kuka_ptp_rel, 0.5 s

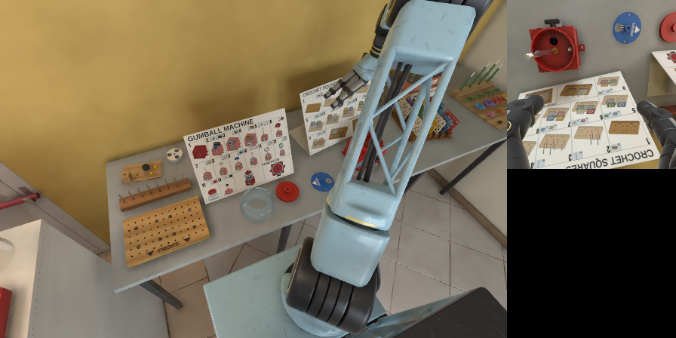R joints 44 36 0 85 2 61 -128, 590 -504 319, -1 5 -100, 14 99 5, 127, tips 0 -77 176, 30 125 157, 0 73 178, -30 125 157. Torso joints 627. Base. Camera 9 175 920, 56 -23 -80, -38 -93 0

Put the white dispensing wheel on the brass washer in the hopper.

PTP_REL {A1 -5.56, A2 -3.74, A3 5.53, A4 6.17, A5 1.06, A6 -3.23, A7 0.70}
GRIP(98.2)
SET_thumb({thumb_x 0.0, thumb_y 10.7, thumb_z -0.8})
SET_middle({middle_x 0.0, middle_y -12.2, middle_z 0.0})
